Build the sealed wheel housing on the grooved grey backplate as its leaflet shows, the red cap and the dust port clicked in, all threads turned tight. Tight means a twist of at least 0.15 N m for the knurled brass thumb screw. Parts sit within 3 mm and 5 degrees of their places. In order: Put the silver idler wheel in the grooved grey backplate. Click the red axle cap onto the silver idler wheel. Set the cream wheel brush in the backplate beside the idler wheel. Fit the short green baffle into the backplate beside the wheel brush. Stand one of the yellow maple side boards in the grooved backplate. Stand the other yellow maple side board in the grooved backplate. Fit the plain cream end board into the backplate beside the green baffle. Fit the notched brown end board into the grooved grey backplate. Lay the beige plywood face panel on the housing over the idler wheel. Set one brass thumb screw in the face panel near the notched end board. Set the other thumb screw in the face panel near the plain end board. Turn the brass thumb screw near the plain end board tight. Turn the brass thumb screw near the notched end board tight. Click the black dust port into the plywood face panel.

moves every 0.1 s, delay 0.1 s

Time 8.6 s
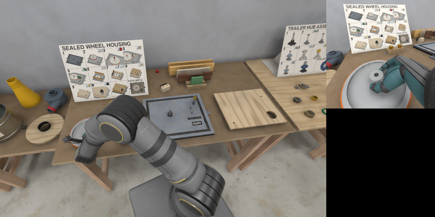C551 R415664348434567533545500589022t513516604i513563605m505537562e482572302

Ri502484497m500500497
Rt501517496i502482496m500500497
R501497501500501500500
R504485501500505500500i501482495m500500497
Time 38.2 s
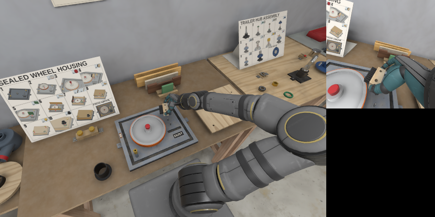C551 R507642365451587492483500599030t513510605i512569605m505538553e570562286

R511536493499477500500
R505532496499483500500
hold
R500510500500495500500
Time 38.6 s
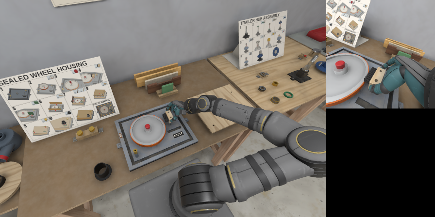C551 R511652362454587480461500592030t513510605i512569605m505538553e585582288

hold
hold
hold
hold
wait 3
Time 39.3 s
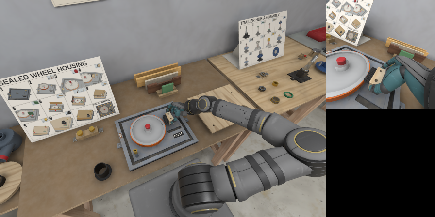C551 R512653362455587479458500591030t513510605i512569605m505538553e587585289

hold
R499504501499500501500
R499509502498500503500t500521496
R499513502
R500514501
R500514500
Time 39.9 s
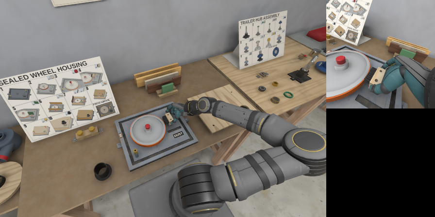C551 R511656362453585478458500591030t512511604i512569605m505538553e587587290

R500513500
hold
R500505501
hold
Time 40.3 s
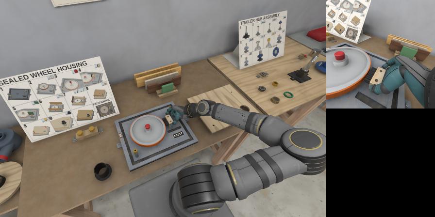C551 R511660362452585478458500591030t512511604i512569605m505538553e588589291

hold
hold
Rt501510499i502490499
R499499500t499500500i500499500
Rt500499500i500501500
